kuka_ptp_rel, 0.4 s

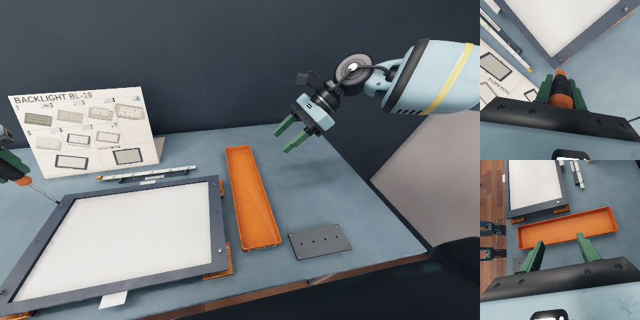R joints 141 53 -116 97 -41 60 118, 516 -195 215, 1 64 -77, 100 0 1, 62. L joints 125 64 -90 80 93 -100 -126, 527 481 199, 1 -1 -100, -62 79 -1, 29. Torso joints 430. Base. Head -10 45. Camera 182 -14 492, 70 -13 -70, -18 -98 0

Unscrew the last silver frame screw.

R: PTP_REL {A1 0.76, A2 0.09, A3 0.25, A4 0.13, A5 0.00, A6 0.37, A7 0.41}
L: PTP_REL {A1 1.79, A2 -0.08, A3 -2.36, A4 0.21, A5 0.98, A6 0.81, A7 -27.45}
L: GRIP(0.0)
SET_torso({t1 -3.5})
